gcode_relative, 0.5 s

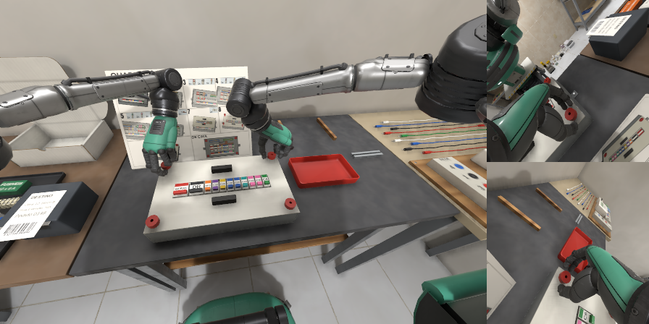R 497 -168 80, 1 -1 -100, 5 -100 1, 34, tips 15 22 125, 24 71 125, 6 71 125, -10 41 63, -22 40 58. L 498 153 79, -1 0 -100, 96 -29 0, 34, tips 15 -22 124, 23 -72 125, 6 -71 125, -10 -41 64, -22 -40 58. Base. Head -9 38. Camera 144 -13 426, 69 -12 -72, -15 -99 2

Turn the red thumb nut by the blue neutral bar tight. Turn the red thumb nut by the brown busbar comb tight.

T1 G91 G1 X0.1 Y0.9 Z0.7 A-0.1 B0.1 C19.8 S37.1
T1 M100 (thumb) 0.1 -1.0 -0.1
T1 M100 (index) 0.0 1.9 0.0
T1 M100 (middle) 0.0 1.9 0.0
T1 M100 (ring) 0.0 -1.0 1.5
T1 M100 (little) -0.3 0.0 1.5
T2 G91 G1 X0.4 Y1.0 Z0.6 A0.1 B0.0 C19.7 S36.8
T2 M100 (thumb) -0.3 1.2 0.0
T2 M100 (middle) 0.0 -2.5 0.1
T2 M100 (ring) 0.1 0.9 0.1
